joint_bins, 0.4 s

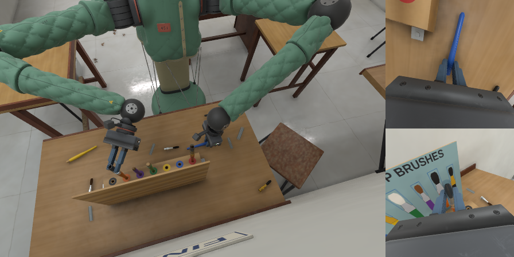R joints 114 54 -122 125 21 -90 -71, 803 -346 188, 83 -48 -28, -50 -87 0, 18. L joints 111 28 -123 107 105 -56 -18, 729 25 14, 1 -14 -99, -100 -5 0, 14. Torso joints 534. Base. Camera 1032 -122 807, -44 11 -89, 25 97 0

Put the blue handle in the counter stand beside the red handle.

128 128 128 128 128 128 128 78 128 128 128 128 128 128 128 0 128 128 128 128
